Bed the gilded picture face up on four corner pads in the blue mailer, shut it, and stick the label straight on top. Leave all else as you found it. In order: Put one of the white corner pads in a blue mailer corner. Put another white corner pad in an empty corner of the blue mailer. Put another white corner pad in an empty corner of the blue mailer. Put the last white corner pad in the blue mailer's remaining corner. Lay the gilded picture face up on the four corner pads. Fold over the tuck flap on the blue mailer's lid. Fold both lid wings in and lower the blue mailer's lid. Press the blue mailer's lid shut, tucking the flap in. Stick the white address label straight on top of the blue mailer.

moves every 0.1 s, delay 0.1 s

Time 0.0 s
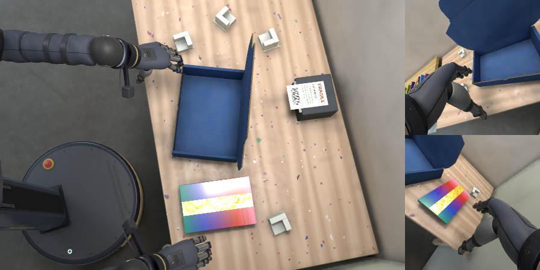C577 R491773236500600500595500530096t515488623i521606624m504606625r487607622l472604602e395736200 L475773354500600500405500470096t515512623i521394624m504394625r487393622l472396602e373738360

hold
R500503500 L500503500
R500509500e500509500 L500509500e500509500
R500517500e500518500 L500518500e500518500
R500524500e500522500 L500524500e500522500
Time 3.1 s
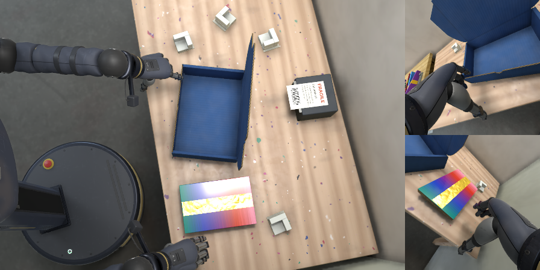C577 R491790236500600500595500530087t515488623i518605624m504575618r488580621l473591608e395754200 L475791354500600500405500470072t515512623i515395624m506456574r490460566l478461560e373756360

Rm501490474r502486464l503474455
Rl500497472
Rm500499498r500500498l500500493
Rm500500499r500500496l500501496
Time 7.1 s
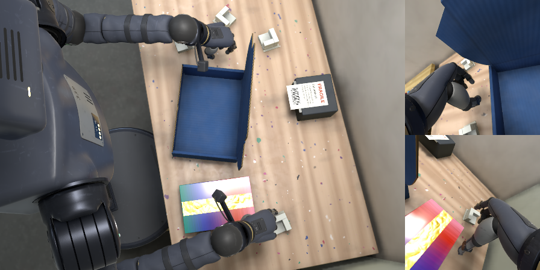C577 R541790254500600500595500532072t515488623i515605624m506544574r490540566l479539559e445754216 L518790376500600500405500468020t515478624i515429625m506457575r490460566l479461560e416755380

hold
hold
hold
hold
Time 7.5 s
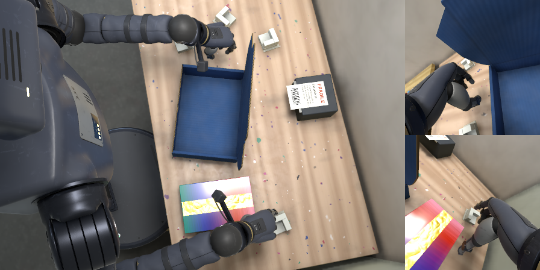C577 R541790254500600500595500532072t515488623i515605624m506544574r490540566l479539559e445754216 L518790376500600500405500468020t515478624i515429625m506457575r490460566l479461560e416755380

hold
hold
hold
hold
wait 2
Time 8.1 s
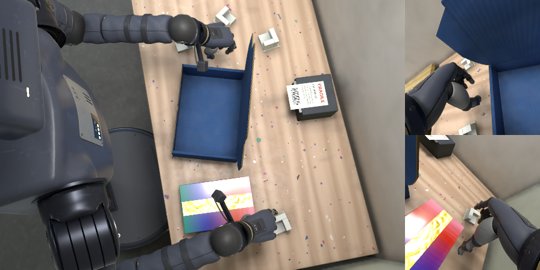C577 R541790254500600500595500532072t515488623i515605624m506544574r490540566l479539559e445754216 L518789376500600500405500468020t515478624i515429625m506457575r490460566l479461560e416755380

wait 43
R503499499t500501500i500498501 L498499501
R517492498500499500500t500509502i500485502 L489492509
R534488496500498500500t500511501i500483501 L479487517
R544498494500498500500t500515501 L471494523
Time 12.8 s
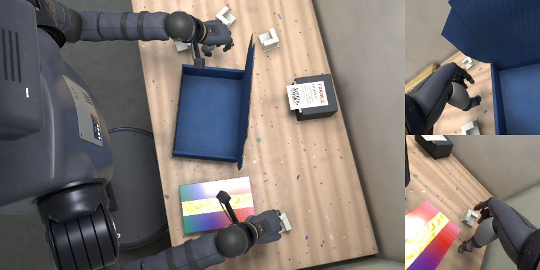C577 R546788253500600500595500532063t515492624i515596626m506544574r490540566l479539559e448754216 L515787378500600500405500468020t515478624i515429625m506457575r490460566l479461560e415754381

R546514494500498500500t500512500i500490500 L468505526
R541528495500497500500t500511500i500487500 L468514526
R532534496t500512500i500487500 L470520524
R517524497t500511500i500488500 L474527520500499500500
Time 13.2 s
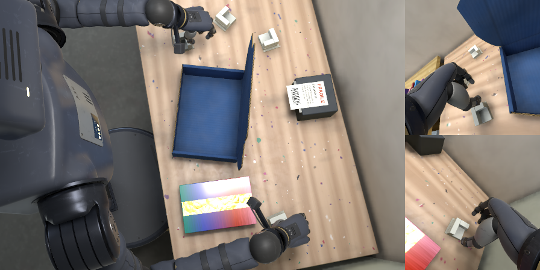C577 R564796250499600500593501536039t515508625i515580625m506544574r490540566l479539559e465753216 L502790389500600500405500469020t515478624i515429625m506457575r490460566l479461560e401749387

R505509499t500510500i500495500 L480530516
Rt500509500i500496500 L488520509
Rt500505499i500492499m500500499r500501499
Rt500501500i500499500m501500500 L500501500
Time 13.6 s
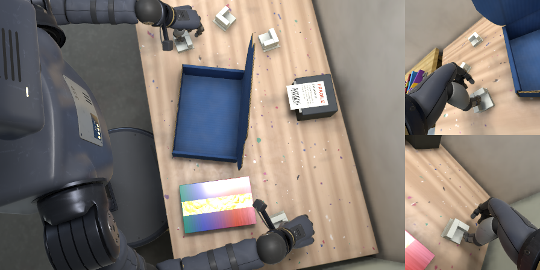C577 R567800250500600500593500536023t515520625i515572625m506544574r490540566l479539559e469753217 L495800395500600500405500468020t515478624i515429625m506457575r490460566l479461560e392746388

Rt500504499i500496499m501500500 L501500499500500501500
Rt500501500i500503500m500500501
hold
Rr500500501
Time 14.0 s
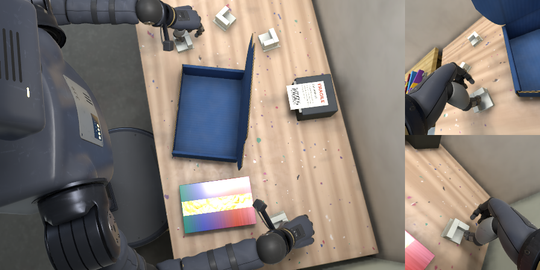C577 R567800250500600500593500536019t515523624i515569625m507544574r490541566l479539559e469753217 L495800395499600500405499468020t515478624i515429625m506457575r490460566l479461560e392746388

hold
L500503500
L499509500
L498514500500500499500
L498516500
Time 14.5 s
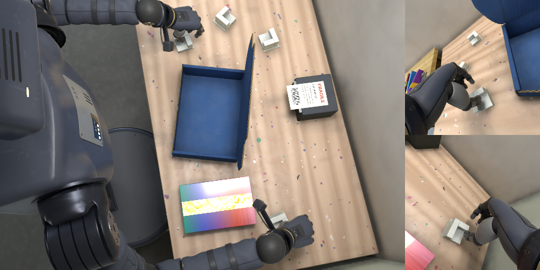C577 R567800250500600500593500536020t515522624i516571625m506544574r490540566l479539559e469753217 L495801395500600500405500468020t515478624i515429625m506457575r490460566l479461560e392746388

L499514499
L500511499
L501507500
L500504501
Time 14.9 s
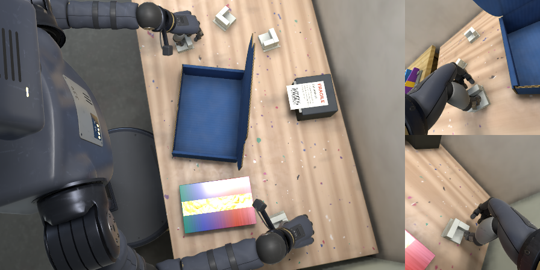C577 R567800250500600500593500536020t515522624i516571625m506544574r490540566l479539559e469753217 L495807394500600500405500468020t515478624i515429625m506457575r490460566l479461560e392747386

hold
hold
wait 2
Lt500497500i500503500
Lt500496500
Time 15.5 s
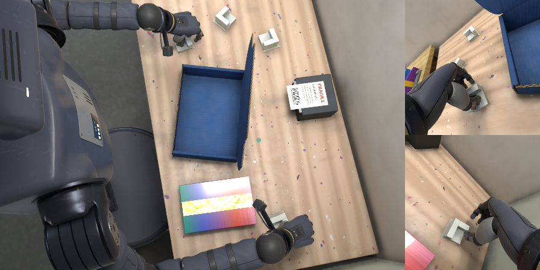C577 R567800250500600500593500536020t515522624i516571625m506544574r490540566l479539559e469753217 L495808395500600500405500468020t515478624i515429625m506457575r490460566l479461560e392748386

Li500503500
Lt500496500i500503500
Li500503500
Lt500497500i500503500
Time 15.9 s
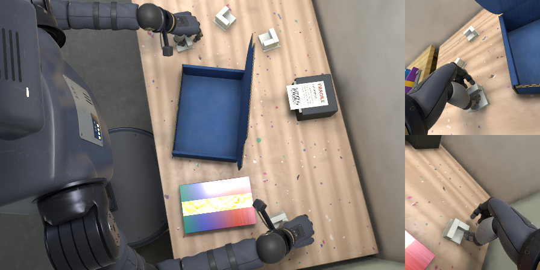C577 R567800250500600500593500536020t515522624i516571625m506544574r490540566l479539559e469753217 L495808395500600500405500468014t515473624i516432625m506457575r490460566l479461560e392747386

Lt500497500i500503500
Lt500497500i500503500
Lt500497500i500503500
Lt500497500i500504500
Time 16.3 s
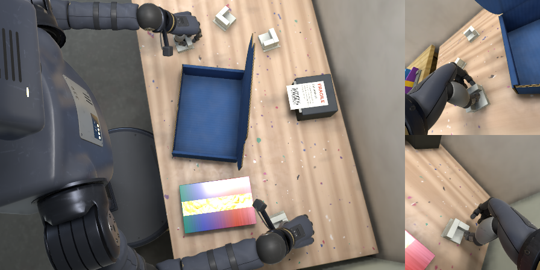C577 R567800250500600500593500536020t515522624i516571625m506544574r490540566l479539559e469753217 L495808395500600500405500468009t516470624i516436625m506457575r490460566l479461560e392747386

Lt500497500
Lt499497500i500504500
Lt500501500i499500500
Lt500495498i500505498m500500499r500500499l500500499
Lt501490497i502510497m500500497r500500497l500500497
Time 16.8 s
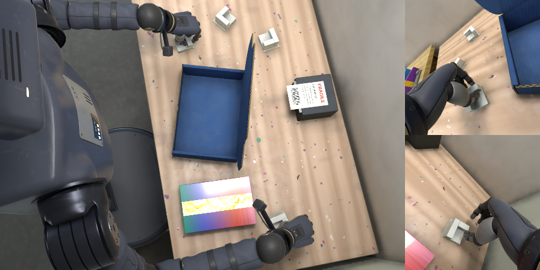C577 R567800250500600500593500536020t515522624i516571625m506544574r490540566l479539559e469753217 L495808395500600500405500468006t515468624i515439625m506457575r490460566l479461560e392747386

Lt501486496i502513496
Lm500500497r500500497
Lm500500497r500500497l501499497
Li502513496m500500497r500500497
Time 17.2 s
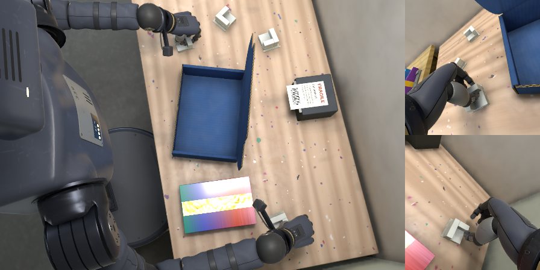C577 R567800250500600500593500536020t515522624i516571625m506544574r490540566l479539559e469753217 L495808395500600500405500468003t515466624i516440625m506456571r490460563l479461557e392747386

Lm500500497r500500497
Lm500500497r500500497l500500498
L500499500
L500494500m500500497r500499497l500500498
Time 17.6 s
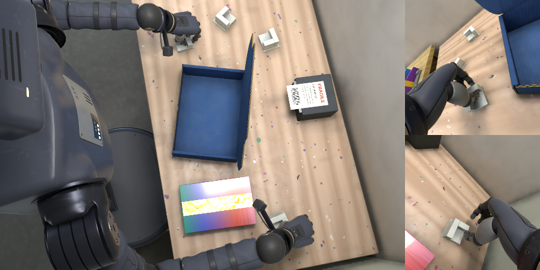C577 R567800250500600500593500536020t515522624i516571625m506544574r490540566l479539559e469753217 L495808395500600500405500468003t515466624i516440625m507456568r490460559l479460554e392747386

L501487498501501500500
L507476487504504503500m500500497l500499498
L513467475506508506500
L520465467507510506500m500499498r499499499
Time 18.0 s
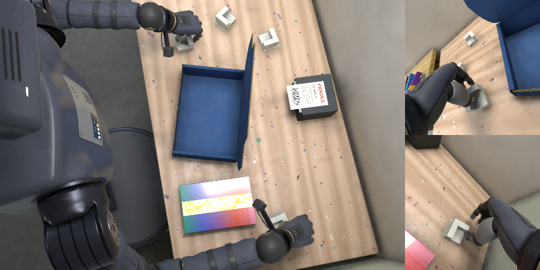C577 R567800250500600500593500536020t515522624i516571625m506544574r490540566l479539559e469753217 L496801391498600504404499472003t515466624i516440625m507456565r490459557l479459552e393747387

L523469463506511506500
L526474460504511505500
L527481459502511504500m500500499r500498499l500499500
L527491458499511502500
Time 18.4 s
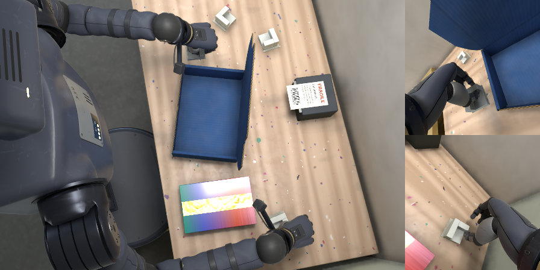C577 R567800250500600500593500536020t515522624i516571625m506544574r490540566l479539559e469753217 L506788375492599513401493487004t515466624i516440625m507455563r490458556l478459551e407752385

L527500457497510500500
L525511457495510498500
L522521460493509496500
L516533469492508495500
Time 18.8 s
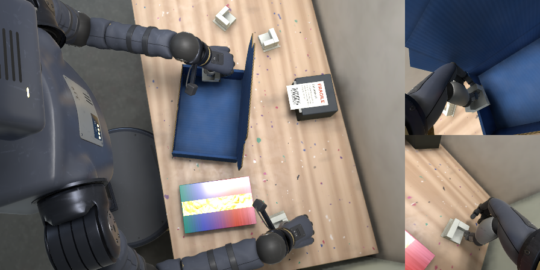C577 R567800250500600500593500536020t515522624i516571625m506544574r490540566l479539559e469753217 L517790357493599509400493502004t515466624i516440625m507455563r490457556l478458551e421755379

L511538478492507494500
L505527489494504496500
L501511497
hold
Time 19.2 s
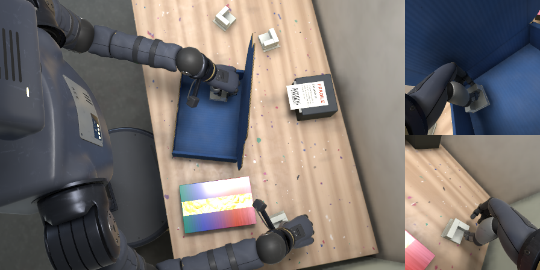C577 R567800250500600500593500536020t515522624i516571625m506544574r490540566l479539559e469753217 L522802348499600500401499511004t515466624i516440625m507455563r490457556l478458551e421756375

hold
hold
hold
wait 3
L499504501501504499500
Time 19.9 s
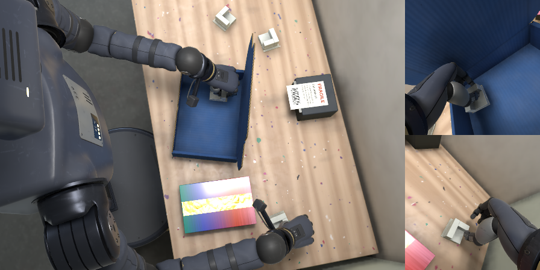C577 R567800250500600500593500536020t515522624i516571625m506544574r490540566l479539559e469753217 L522802349500600500401500511004t515466624i516440625m507455563r490457556l478458551e421756375

L499508501501507498500
L500509501501507497500
L500509501500507497500
L500508501
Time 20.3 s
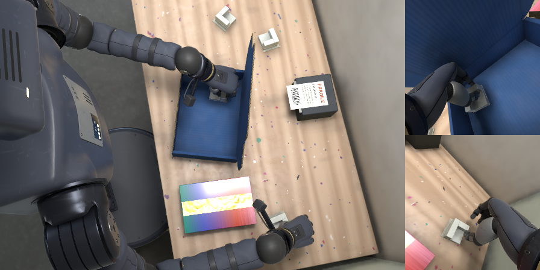C577 R567800250500600500593500536020t515522624i516571625m506544574r490540566l479539559e469753217 L522805349502600501402502518004t515466624i516440625m507455563r490457556l478458551e420755378

L500506501
L500503500500500500500
hold
hold
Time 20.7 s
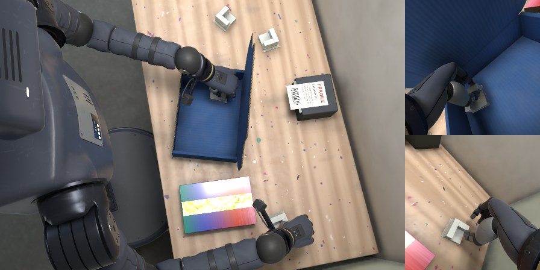C577 R567800250500600500593500536020t515522624i516571625m506544574r490540566l479539559e469753217 L522808349504600501403504522004t515466624i516440625m507455563r490457556l478458551e420755379

Lt501493498i501506498
L500499501t501500500i500501500
L500499502t500502500i500499500
L501499502t500503500i500498500
L501497500t500503500i500496500
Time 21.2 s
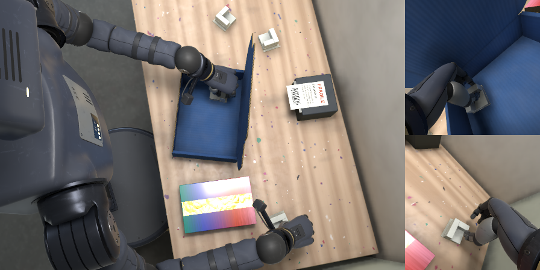C577 R567800250500600500593500536020t515522624i516571625m506544574r490540566l479539559e469753217 L522807350504600501403504522006t515468624i515439626m507455563r490457556l478458551e420755379

L500495499501500499500t500506500i500493500m500500502r500501502l500501501
L498488498503496496500m500503504r500504504l501502505
L494484498506491493500m500501507r500501505l500501503
L482488500508488490500t500502500r500501503l501502506
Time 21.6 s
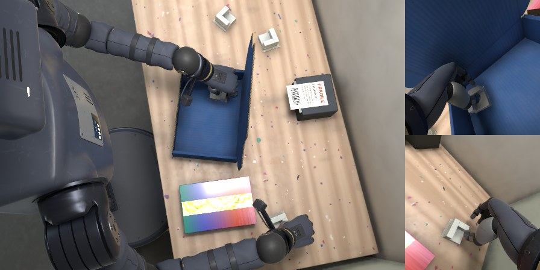C577 R567800250500600500593500536020t515522624i516571625m506544574r490540566l479539559e469753217 L521804349508600504402507518014t515474624i516432625m507457565r490459559l478460554e419755378

L471497504509487489500m499500506r500499504
L472507504509487488500m499500505
L480515502509487489500r500499503l500500502e466499463
L491519500507490491500r500500502e484499473
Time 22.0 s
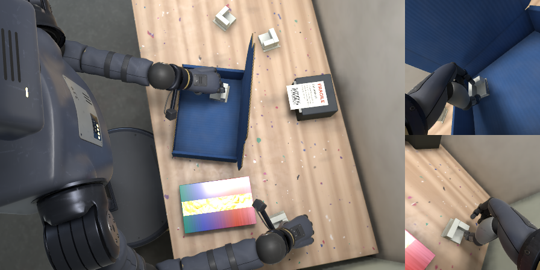C577 R566800250500600500593500536020t515522624i516571625m506544574r490540566l479539559e469753217 L512803351522596519402522501016t515475624i516431626m506457573r490459563l479461558e402757365

L502517500505493494500i499500500m500499501e499501484
L513511504503496497500r500501501e512503501
L520504507r500501501e521504515
L522501510e525503521
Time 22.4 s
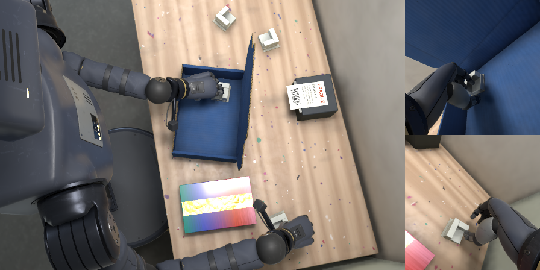C577 R567800250500600500593500536020t515522624i516571625m506544574r490540566l479539559e469753217 L514809352527593527405530494016t515475624i515431626m506456574r490459565l478461559e400757359

L521501510500500500500e523502516
L517501509r500500501
L512500507
L507499504
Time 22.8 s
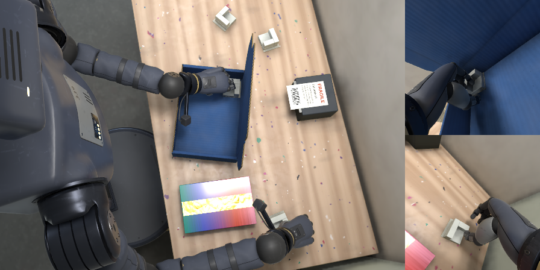C577 R567800250500600500593500536020t515522624i516571625m506544574r490540566l479539559e469753217 L522810356527593527405529494016t515475624i515431626m506456574r490460566l478461559e409758365

L505499501
L501500502
L497499503
L495497500
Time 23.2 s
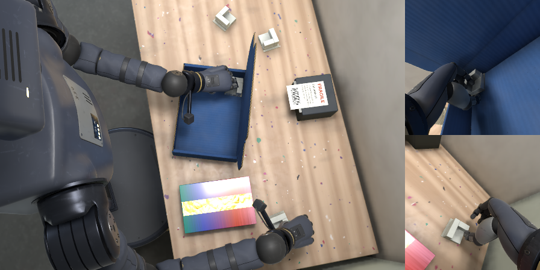C577 R567800250500600500593500536020t515522624i516571625m506544574r490540566l479539559e469753217 L524809357527592527405530494016t515475624i515431626m506456574r490460566l478461559e411758366

L495494495
L494482493
L493472493
L495479496e494499497
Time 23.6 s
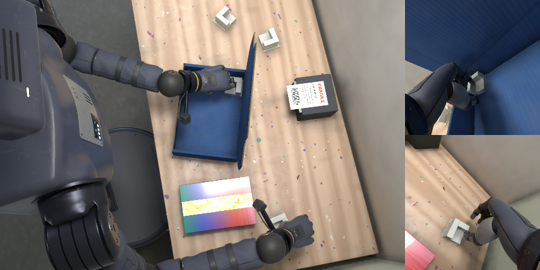C577 R567800250500600500593500536020t515522624i516571625m506544574r490540566l479539559e469753217 L521804355527592527405530494016t515475624i515431626m506456574r490460566l478461559e409758366

L498493499e497500495
hold
hold
hold
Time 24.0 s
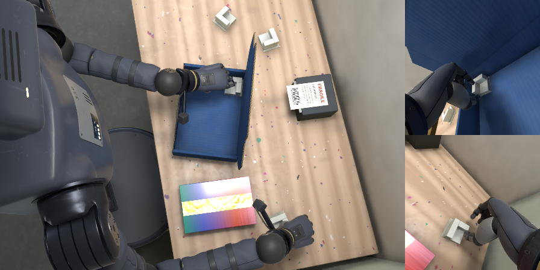C577 R567800250500600500593500536020t515522624i516571625m506544574r490540566l479539559e469753217 L520800355527592527405529494016t515475624i515431626m506456574r490460566l478461559e407758365

hold
L498486514499506503500t500503500i500498500
L496475528498513507500
L495478540497516508500i500498500
L496489546496516509500
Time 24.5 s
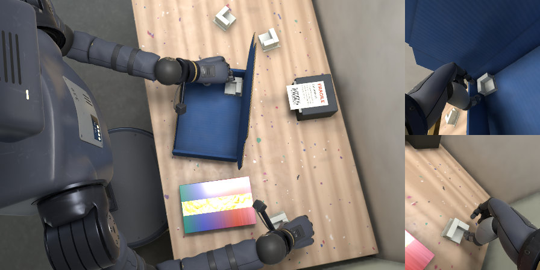C577 R567800250500600500593500536020t515522624i516571625m506544574r490540566l479539559e469753217 L520795360525594524403525502019t515477624i515430626m506456574r490460566l478461559e408755376

L499496549496516509500
L502500548496517508500
L504502548496516507500
L505504549496516507500
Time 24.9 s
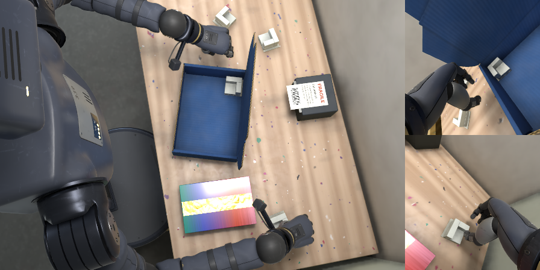C577 R567800250500600500593500536020t515522624i516571625m506544574r490540566l479539559e469753217 L519793379517597514404514525021t515478624i515429626m506456574r490460566l478461559e413740406

L505506547496515507500
L506506546496514507500
L507506545497515507500
L508506546497516506500
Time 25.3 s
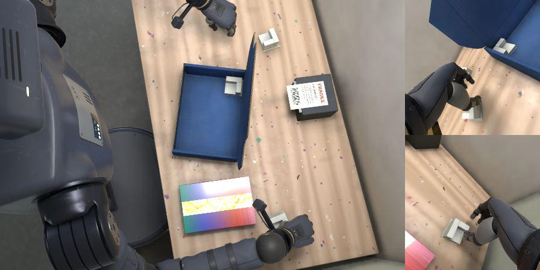C577 R567800250500600500593500536020t515522624i516571625m506544574r490540566l479539559e469753217 L521795400509599506411505545021t515478624i515429626m506456574r490460566l478461559e422723421

L507508545496517505500
L505509543497517505500
L502507528498512503500
hold
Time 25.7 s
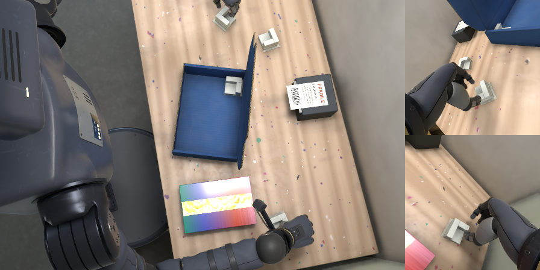C577 R567800250500600500593500536020t515522624i516571625m506544574r490540566l479539559e469753217 L524799419502600501424501565021t515478624i515429626m506456574r490460566l478461559e436723419

L499501502
L499499500
hold
hold
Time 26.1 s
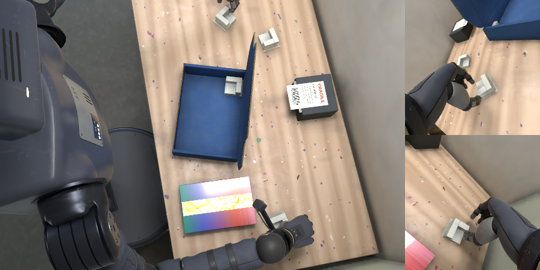C577 R567800250500600500593500536020t515522624i516571625m506544574r490540566l479539559e469753217 L524799422501600500427501568021t515478624i515429626m506456574r490460566l478461559e439723417

hold
R501500501 L500501500
hold
hold
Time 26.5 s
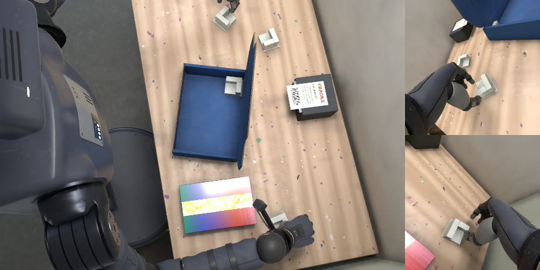C577 R567800250500600500593500536020t515522624i516571625m506544574r490540566l479539559e469753218 L524799422501600500427501568021t515478624i515429626m506456574r490460566l478461559e439723417

L499506500500501501500
L499513501
L500516500
L500515500
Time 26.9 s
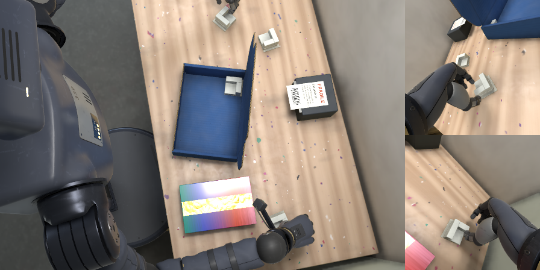C577 R567800250500600500593500536020t515522624i516571625m506544574r490540566l479539559e469753218 L524802422500600500428500569021t515478624i515429626m506456574r490460566l478461559e441724416

L499513500
L499510500
L500505500
hold
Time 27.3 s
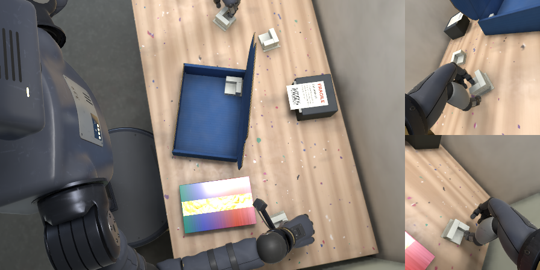C577 R567800250500600500593500536020t515522624i516571625m506544574r490540566l479539559e469753218 L524808422500600500428500569021t515478624i515429626m506456574r490460566l478461559e443727413

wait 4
L500499500
hold
hold
hold
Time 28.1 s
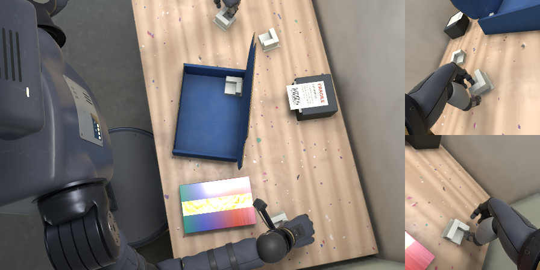C577 R567800250500600500593500536020t515522624i516571625m506544574r490540566l479539559e469753218 L524808422500600500427500569021t515478624i515429626m506456574r490460566l478461559e443727413

Lt500495500i500506500
hold
Li500506499
Lt500496500i500506499
Lt500497500i500505500
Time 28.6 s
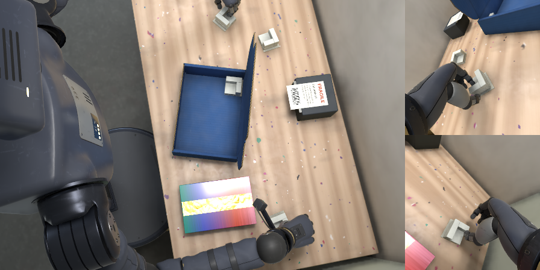C577 R567800250500600500593500536020t515522624i516571625m506544574r490540566l479539559e469753218 L524808422500600500427500569013t515473624i515435625m506456574r490460566l478461559e443727413

Lt500497500
Lt500496500i501504500
Li501505500
Lt500496500i501505500
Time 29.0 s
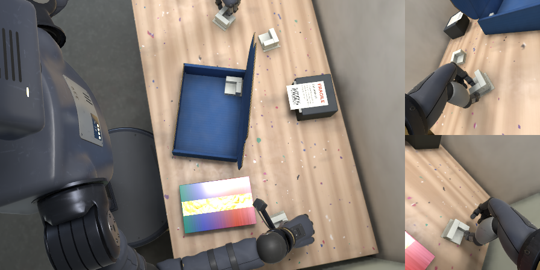C577 R567800250500600500593500536020t515522624i516571625m506544574r490540566l479539559e469753218 L524808422500600500427500569007t515469624i516440626m506456574r490460566l478461559e443727413

Lt500498499i500503499
Lt501492498i501507497m500500498r500500498l501500499
Lt501487496i502512495m500500497r500500497l501500497
Lt501486496i502513495
